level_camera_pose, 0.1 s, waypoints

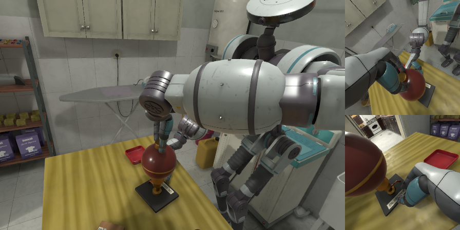R 10 604 610, 5 65 -76, -95 26 16, 13, tips 22 35 154, 23 81 155, 9 54 93. L -5 388 550, 1 100 0, 11 0 -99, 41, tips 22 -27 153, 30 -88 155, 6 -90 154. Camera 639, 4 45 89, 100 -9 0
R502651403505565424405526516013t500500500i500500500m500500500 L499597388501600500511500401041t500500500i500500500m500500500

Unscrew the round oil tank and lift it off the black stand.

R503657402508567426406529516027i489530501 L498598387500600500511500401033t500497500i500506500m500504500
